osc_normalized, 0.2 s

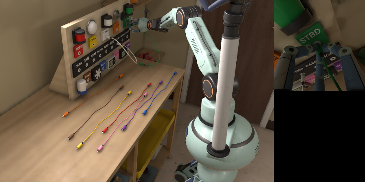R 662 -477 263, 97 -12 -22, -25 -48 -84, 7, tips 0 -13 143, 9 7 143, -8 6 143. Base. Camera -104 1043 877, 34 -76 -56, -90 -44 4

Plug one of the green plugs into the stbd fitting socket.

[0.047, 0.004, 0.000, 0.000, 0.000, 0.000, 0.59, 0.000, 0.000, 0.000, 0.000, 0.000, 0.000, 0.000, 0.000, 0.000, 0.000, 0.000, 0.000]
